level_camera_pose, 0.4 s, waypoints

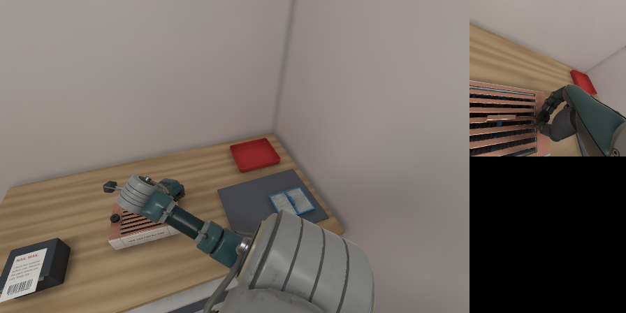R -215 610 409, 1 100 0, 23 0 97, 23, tips 15 27 124, 24 65 125, 6 64 125, -10 40 66, -21 39 60. Base. Head -64 44. Camera 693, 0 69 72, 100 0 0
R446653352501600500523500597023t500500500i500500500m500500500r500500500l500500500 B500500500 E500500

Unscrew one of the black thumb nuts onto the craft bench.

R446652352501600500493500600004t501512497i499493498m500494498r500500497l500500498
